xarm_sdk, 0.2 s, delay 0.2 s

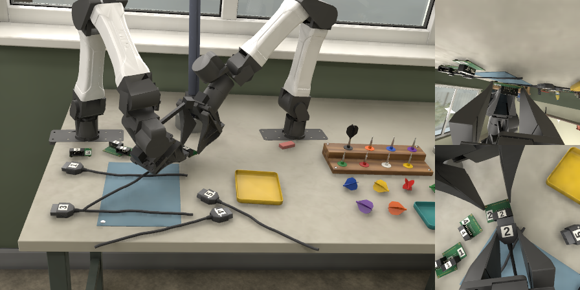R 252 -72 852, -32 41 -86, 78 63 1, 36. L 197 -26 842, 56 -58 -60, 72 69 1, 54. Camera 1352 -203 1500, -86 18 -49, 16 98 8
right.set_servo_cartesian([252.3, -72.0, 852.4, 179.5, -31.1, 129.0])
right.set_gripper_position(408)
left.set_servo_cartesian([197.3, -26.3, 842.1, 179.0, 53.1, 132.8])
left.set_gripper_position(609)

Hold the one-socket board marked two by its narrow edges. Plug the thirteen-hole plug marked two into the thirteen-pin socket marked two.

right.set_servo_cartesian([249.2, -72.5, 852.4, 179.4, -30.9, 129.5])
right.set_gripper_position(294)
left.set_servo_cartesian([196.5, -25.2, 842.4, 178.5, 52.3, 132.5])
left.set_gripper_position(496)
